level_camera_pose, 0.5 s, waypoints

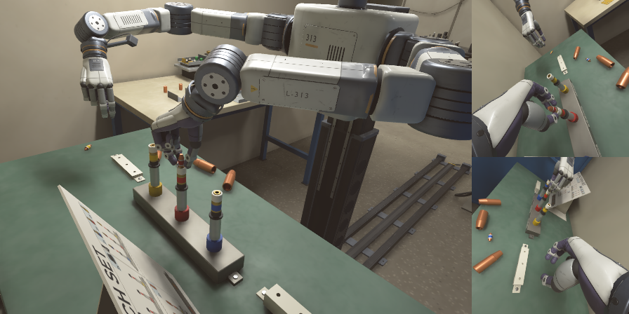R -328 329 825, 0 100 0, 36 0 -93, 30, tips 15 24 124, 24 69 125, 6 69 125, -10 40 66, -21 39 59. L -86 317 557, 1 100 0, 80 0 -59, 14, tips 16 -33 124, 24 -61 125, 6 -62 125, -10 -41 59, -22 -41 54. Base. Camera 502, 3 48 88, 100 -7 0
R418582456500600500536500407030t500500500i500500500m500500500r500500500l500500500 L479579389501600500580500441014t500500500i500500500m500500500r500500500l500500500 B500500500

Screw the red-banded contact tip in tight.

R418583456500600500536500407030t499500500l501500499 L479579390500600500599500514015t499501500i500501500r500501506l501502504
